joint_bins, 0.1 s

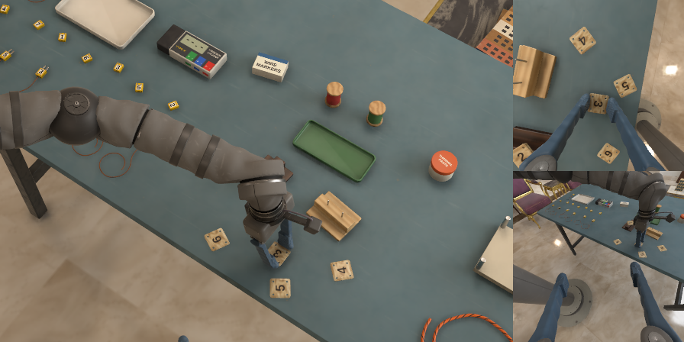R joints 11 51 14 140 -116 109 -57, 365 -210 267, 25 70 -67, 96 -29 6, 124. L joints 80 -3 -100 39 -108 79 -40, 682 -41 26, 10 -15 -98, -86 -51 0, 34. Camera 367 -640 1575, 20 44 -88, 92 -39 1

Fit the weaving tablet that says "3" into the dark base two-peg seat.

128 128 128 128 128 128 128 255 132 140 130 145 124 124 150 61
